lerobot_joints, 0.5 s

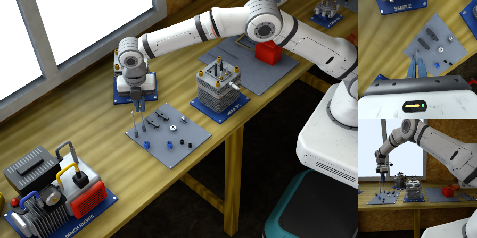R joints -37 48 60 0 72 91, 610 409 115, 0 0 -100, -82 -58 0, 6. Torso joints 464. Base. Camera -150 1203 1247, 41 -53 -74, -83 -56 -6
{"j1.pos": -36.6, "j2.pos": 47.8, "j3.pos": 60.4, "j4.pos": -0.1, "j5.pos": 71.7, "j6.pos": 91.3, "grip.pos": 5, "t1.pos": 464.0, "forward.pos": 0.0, "left.pos": 0.0, "turn_left.pos": 0.0}

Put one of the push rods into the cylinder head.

{"j1.pos": -36.6, "j2.pos": 47.8, "j3.pos": 59.9, "j4.pos": -0.1, "j5.pos": 72.3, "j6.pos": 91.3, "grip.pos": 0, "t1.pos": 464.1, "forward.pos": -0.1, "left.pos": 0.0, "turn_left.pos": 0.0}
